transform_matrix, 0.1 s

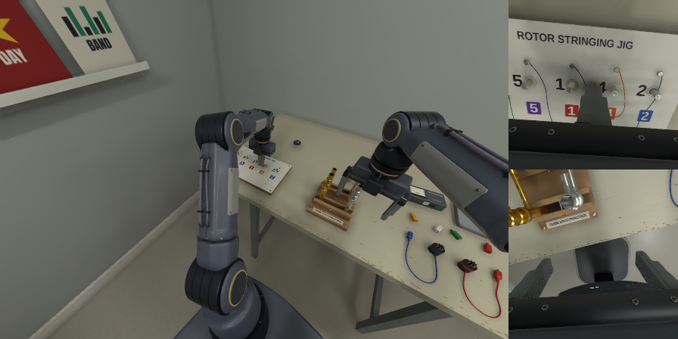R 443 43 1055, 0 0 -100, 0 -100 0, 110. L 514 464 896, -1 0 -100, 16 -99 0, 0. Camera 33 58 1455, 53 49 -69, 68 -73 0
right matrix: 1.000 0.000 -0.001 0.443 0.000 -1.000 -0.001 0.043 -0.001 0.001 -1.000 1.055; gripper: 0.110
left matrix: 0.986 0.164 -0.008 0.514 0.164 -0.987 -0.002 0.464 -0.008 0.001 -1.000 0.896; gripper: 0.000

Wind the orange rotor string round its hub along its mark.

right matrix: 1.000 0.000 -0.001 0.444 0.000 -1.000 0.000 0.043 -0.001 0.000 -1.000 1.054
left matrix: 0.986 0.164 -0.003 0.538 0.164 -0.986 0.001 0.456 -0.003 -0.001 -1.000 0.896; gripper: 0.003
